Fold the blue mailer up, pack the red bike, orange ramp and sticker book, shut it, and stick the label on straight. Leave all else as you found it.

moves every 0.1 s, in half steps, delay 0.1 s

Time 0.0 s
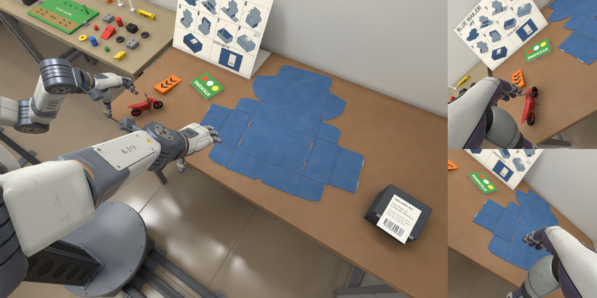C559 R471652334500600500555500583096t515488623i521606624m504606625r487607622l472604602e443546256 L406662389500600500445500417096t515512623i521394624m504394625r487393622l472396602e329667380

hold
Lt507496501i500497499m500499500
Lt537473501i501491496m500491499r500496499
Lt558443487i503475486m500478495r499487495l497496497
Lt551418467i505470479m500461483r496472485l494491493
Lt512411453i505470475m500464479r495469480l490484486
Lt486437463i503484485l491484485
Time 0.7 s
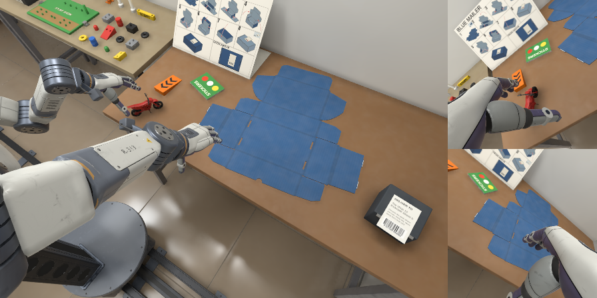C559 R471652334500600500555500583096t515488623i521606624m504606625r487607622l472604602e443546256 L406662389500600500445500417075t573462613i524373613m504371620r486379616l470394601e329667380

Li501492491m501491491r498489489l493487486
Lt486489495i500496495r500495495l497495493
Lt492495499
Rt507504501i500503499m500501500 Lm500499499r500499499l499498497
Rt537527501i501509496m500509499r500504499 Li501497496r500500499
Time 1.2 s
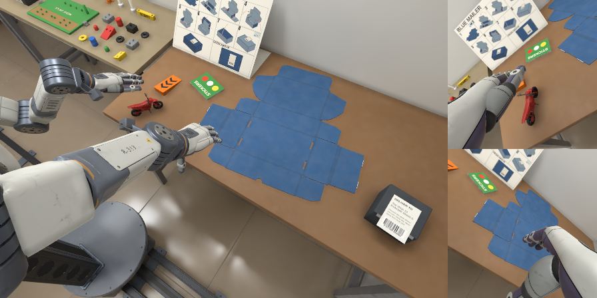C559 R471652334500600500555500583096t515488623i521606624m504606625r487607622l472604602e443546256 L406662389500600500445500417030t558398576i526359601m505347603r482355597l461380589e329667380

Rt558557487i503525486m500522495r499513495l497504497 Lt500499499r500499498
Rt551582467i505531479m500539482r497528485l494509493 Lr500500499
Rt512589453i505530475m500536479r495531480l490516486 Lr500500501
Rt487563463i503515485l491516485 Lt501500499
Rt479533481i501506493m501510491r498512489l493513486 Lt499500500
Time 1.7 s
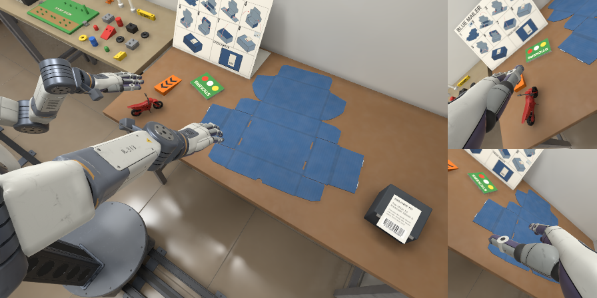C559 R471652334500600500555500583056t580569595i526637605m504644611r485633609l467611598e443546256 L406662389500600500445500417028t556396575i527359601m505347602r482355597l461380589e329667380

Rt486511495i500503496l497506493 Lr500500499
Rt492505498 Lr500499498
Rl499502497 B500497500
Lr500499498 B500491500
B500482500
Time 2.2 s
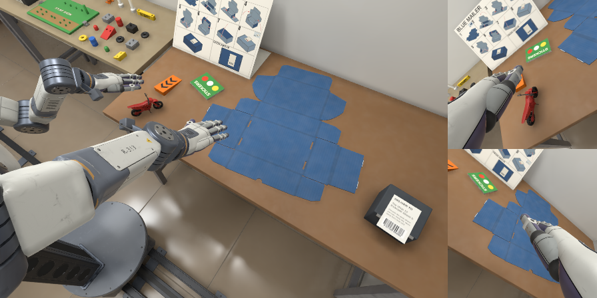C559 R471652334500600500555500583029t557603575i526640601m505654602r483645598l461621588e444546256 L406662389500600500445500417028t555396575i527359600m505347602r483356599l461380588e330667380

Rt501500500 B500472500
B500462500
B500454500
Rt499500500 B500448500
Rt498501500 B500442500
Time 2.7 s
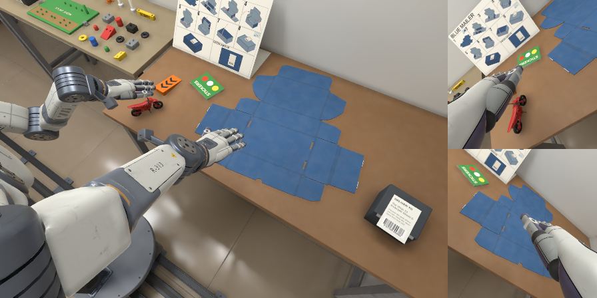C559 R484652325500600500555500583029t558603574i526640601m505654602r483645598l461621588e457546247 L419662380500600500445500417028t555396575i527359600m505347602r483358601l461379588e343667371

B500437501
Rt499500500 B500433501
B500431500
Rt500500499 B501429500
Rt500501500 B501429500
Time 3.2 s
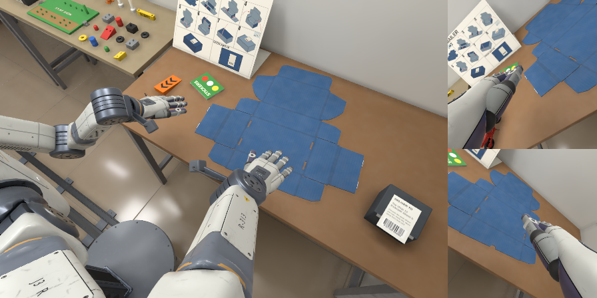C559 R512652307500600500555500584029t556604575i526640601m505654602r483645598l461621588e485546228 L447662361500600500445500417028t555396575i527359600m505347602r483358601l461379588e371667352

B499431500
B499434500
B501437501
B501442501
B500448500
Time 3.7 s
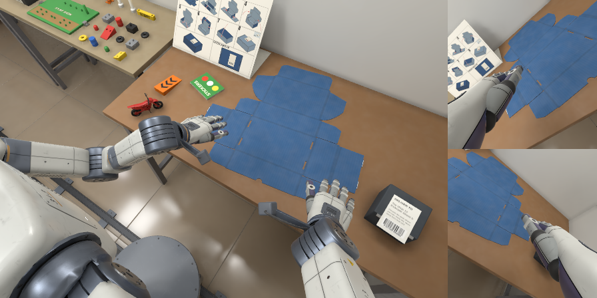C559 R543652287500600500555500584028t556604574i526640601m505654602r483645598l461621588e516546209 L478662341500600500445500416029t555396575i527359600m505347602r483358601l460379588e401667333

B499455500
B500463500
B500471500
B500481500
B500490500
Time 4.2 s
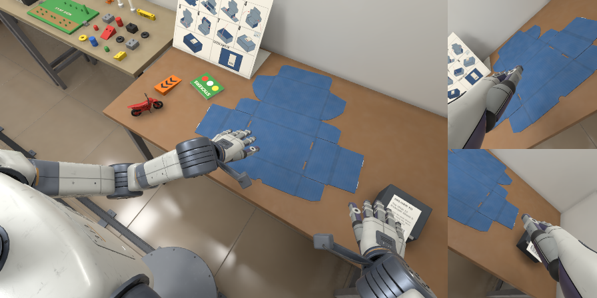C559 R562652274500600500555500584028t556604574i526640601m505654602r483645598l461621588e534546196 L497662329500600500445500416029t555396575i527359600m505347602r483358601l460379588e420667320

hold
hold
hold
hold
hold
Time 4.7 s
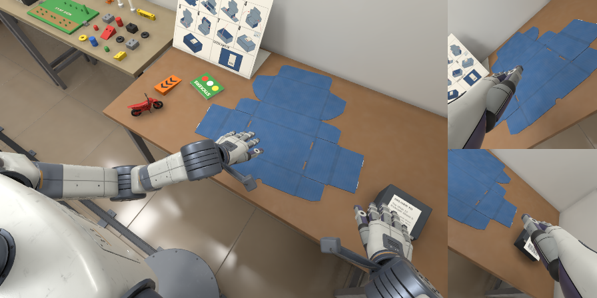C559 R563651273500600500555500584028t556604574i526640601m505654602r483645598l461621588e536546195 L498662328500600500445500416029t555396575i527359600m505347602r483358601l460379588e422667319

hold
Ll500498497
hold
hold
hold
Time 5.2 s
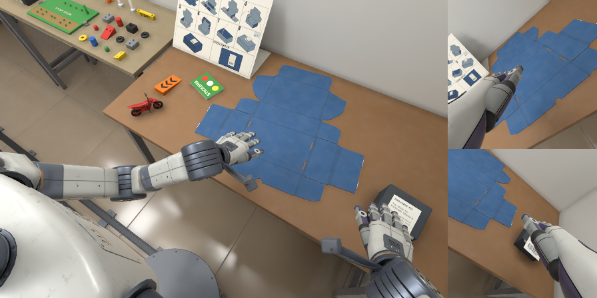C559 R563652273500600500555500584028t556604574i526640601m505654602r483645598l461621588e537546195 L498662328500600500445500416029t555396575i527359600m505347602r483358601l461379588e422667319

hold
hold
R503502505500498498500
R506504508501498496500
R509506512503496497500e514530485
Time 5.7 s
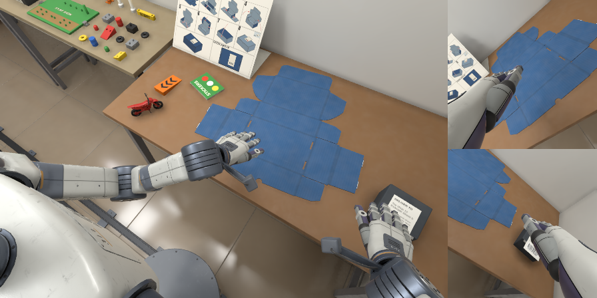C559 R564652274501600500554499584028t556604574i526640601m505654602r483645598l461621588e537547195 L498662328500600500445500416029t555396575i527359600m505347602r483358601l461379588e422667319

R513506515503496495500e517540479
R516508520504496493500e521550478
R517508524504494491500e524558475
R520510529504494491500e528568478
R521510534505494489500e530580478
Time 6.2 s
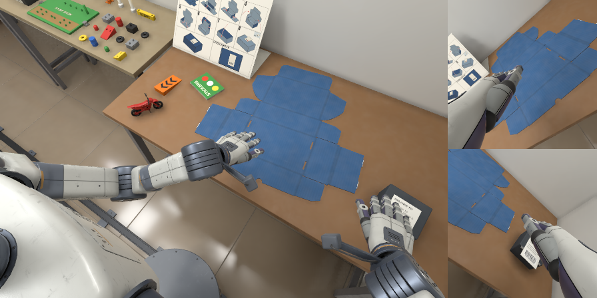C559 R568654278506600503551494586028t556604574i526640601m505654602r483645598l461621588e541556190 L498662328500600500445500416029t555396575i527359600m505347602r483358601l461379588e422667319

R523514536505494489500e529590480
R524514538505494489500e527602480
R522514540505496489500e525608489
R521512544503496488500e523614497
R518516545502496490500e520620502
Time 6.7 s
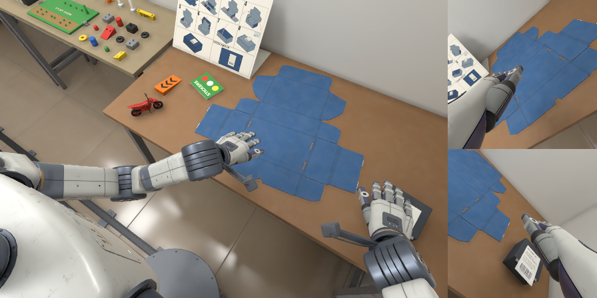C559 R573657287515599507546487588028t556604574i526640601m505654602r483645598l461621588e548579186 L498662328500600500445500416029t555396575i527359600m505347602r483358601l461379588e422667319

R516518545502496492500
R512518546501496494500
R508520547499496496500 Ll499498497
R501520549497496497500e499630541
R495522550496494499500e491628549
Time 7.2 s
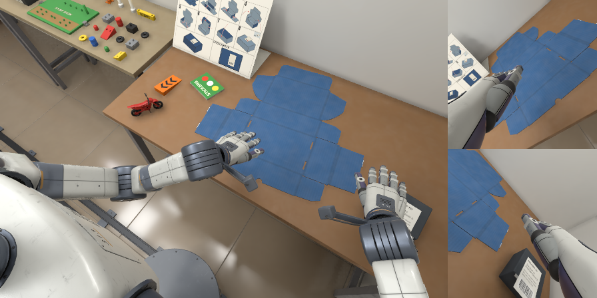C559 R577661299520598508542484589028t556604574i526640601m505654602r483645598l461621588e551608189 L498662327500600500445500416029t555396575i527359600m505347602r483358601l461379588e422667319

R489522549496494501500e485622556
R485522548495492503500e480610563
R477524548494490507500e474604568
R470522549494488509500e470594571
R467522548494488509500e467584574
